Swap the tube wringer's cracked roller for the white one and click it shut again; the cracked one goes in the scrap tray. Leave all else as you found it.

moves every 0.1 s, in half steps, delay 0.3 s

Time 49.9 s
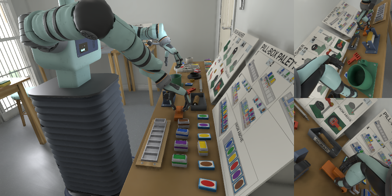C525 R523589411500600500596500474023t513521604i517557605m504557605e468499367 L529566494500600500428500570071t512502604i518419606m504420605e486529580

Rt500500501i500500501m500498500
Rt500505500i500496500m500495500
Rt500505500i500495500m500495500
Rt500506500i500495500m500495500
Rt500505500i500495500m500495500
Rt500503499i500499500m500499500
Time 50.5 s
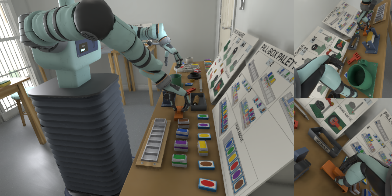C525 R523589411500600500596500474015t513525605i518553605m504553605e468499367 L529566494500600500428500570071t512502604i518419606m504420605e486529580

Rt500507497i500497498m500499498
Rt501512496i500494497m500498498
Rm500497498
Rm500496499
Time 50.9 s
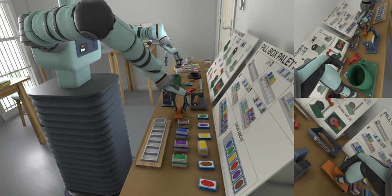C525 R523589411500600500596500474011t513527605i518551606m504551606e468499367 L529566495500600500428500570071t512502604i518419606m504420605e486529580

R498484499
R498472499
R497462501
R498460499
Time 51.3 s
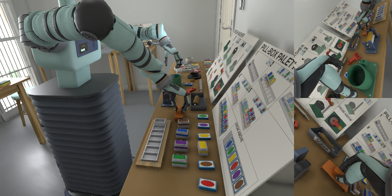C525 R523589411500600500596500474010t513529604i518551605m503551605e468499367 L529566494500600500428500570071t512502604i518419606m504420605e486529580

R496474498
hold
R498496499
hold
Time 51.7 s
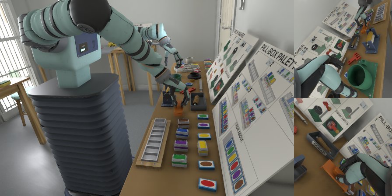C525 R523582411500600500596500474010t513529604i518551605m503551605e467494367 L529566494500600500428500570071t512502604i518419606m504420605e486529580

R498494499
R497476501
R496454507
R492436528e502456517
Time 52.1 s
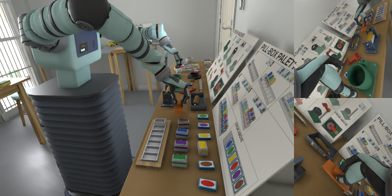C525 R523581411500600500596500474010t513529604i518551605m503551605e466494366 L529567494500600500428500570071t512502604i518419606m504420605e486529580

R488430553e510446532
R484446577499498502500e524466549
R481468596
R478486601
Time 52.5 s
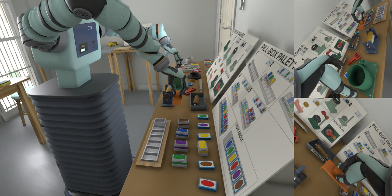C525 R523571415500600500596500474009t513529604i518551605m503551605e466487367 L529566494500600500428500570071t512502604i518419606m504420605e486529580

R479498600500498500500
R482506577
R487512550
R493516521
